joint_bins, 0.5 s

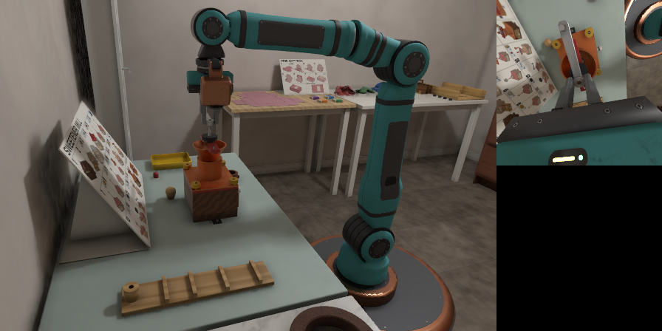R joints 15 -3 90 0 93 -90, 601 -149 263, 0 0 -100, -96 27 0, 21. Base. Camera 957 650 506, -47 -79 -39, -87 50 4

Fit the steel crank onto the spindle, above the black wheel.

129 127 133 130 122 127 25 128 128 128
